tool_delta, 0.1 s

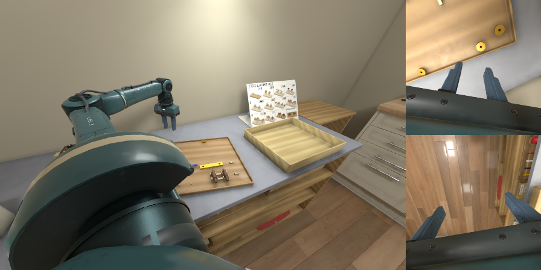R 430 162 75, 0 100 0, -54 0 84, 110. L -172 364 607, 0 100 0, -91 0 42, 40. Base. Head 57 34. Camera 496, 0 57 83, 100 0 0

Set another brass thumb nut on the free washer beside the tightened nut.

R500500500 L469456506500500468500 B500500500
